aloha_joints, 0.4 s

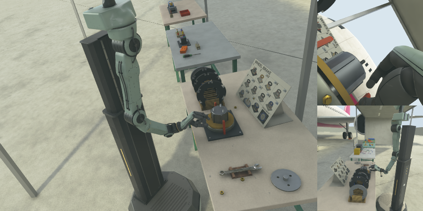R joints -85 -16 60 -134 -76 130, 291 296 93, 85 43 -31, 12 42 90, 11, tips 20 34 149, 21 77 150, 8 53 84, -13 48 77. Torso joints 836. Base. Camera 1037 -761 1156, -61 56 -56, 75 63 -19
[-1.486, -0.285, 1.055, -2.339, -1.325, 2.265, 0.10, 0.020, 0.034, 0.149, 0.021, 0.077, 0.150, 0.008, 0.053, 0.084, -0.013, 0.048, 0.077, 0.836, 0.000, 0.000, 0.000]

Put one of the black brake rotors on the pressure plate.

[-1.723, -0.252, 1.211, -1.970, -1.495, 1.811, 0.09, 0.020, 0.035, 0.149, 0.021, 0.076, 0.149, 0.008, 0.052, 0.089, -0.013, 0.049, 0.080, 0.836, 0.000, 0.000, 0.000]
